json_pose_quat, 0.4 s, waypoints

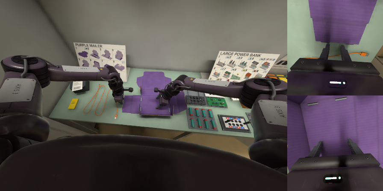R 477 -66 17, 0 36 -93, 100 1 0, 80. L 458 212 34, 0 1 -100, -100 -7 0, 34. Base. Head 6 58. Camera 121 9 695, 52 5 -85, 10 -100 0
{"right": {"position": [0.477, -0.066, 0.017], "rotation": [0.128, -0.692, -0.699, -0.128], "gripper": 0.080}, "left": {"position": [0.458, 0.212, 0.034], "rotation": [0.002, -0.731, 0.683, 0.002], "gripper": 0.034}, "base": [0.000, 0.000, 0.000], "head": [0.099, 1.021]}

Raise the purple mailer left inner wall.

{"right": {"position": [0.473, -0.071, 0.005], "rotation": [0.122, -0.692, -0.700, -0.122]}, "left": {"position": [0.449, 0.221, 0.023], "rotation": [0.002, -0.730, 0.683, 0.004]}, "head": [0.097, 1.020]}
